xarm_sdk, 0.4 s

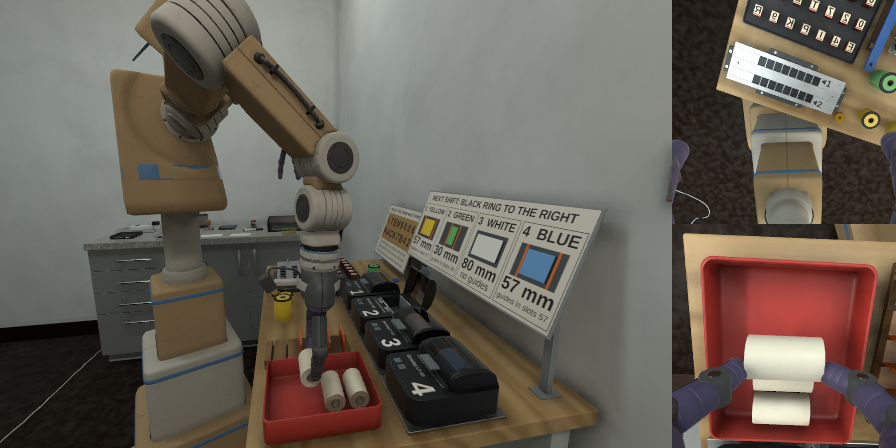R 114 -592 83, -7 3 -100, 38 92 0, 47, tips 0 -32 146, 0 32 146. L 347 -4 363, 0 0 -100, 0 -100 0, 126, tips 0 75 146, 0 -74 147. Base. Camera -91 -974 367, 54 83 -16, 84 -55 -1
right.set_servo_cartesian([114.4, -592.4, 83.5, 179.9, -4.3, 157.5])
right.set_gripper_position(319)
right.move_thumb(0.0, -32.2, 145.7)
right.move_index(0.0, 31.7, 146.3)
left.set_servo_cartesian([347.0, -3.9, 363.2, -179.9, 0.1, 0.0])
left.set_gripper_position(850)
left.move_thumb(0.0, 74.6, 146.0)
left.move_index(0.0, -74.0, 146.6)
base.move(0.0, 0.0, 0.0)

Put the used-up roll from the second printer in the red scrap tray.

right.set_servo_cartesian([116.1, -592.8, 56.1, 180.0, -3.9, 157.0])
right.set_gripper_position(217)
right.move_thumb(0.0, -23.0, 143.7)
right.move_index(0.0, 16.9, 143.1)
left.set_servo_cartesian([346.7, -3.8, 363.3, -179.9, 0.1, 0.0])
base.move(0.1, 0.2, 0.0)
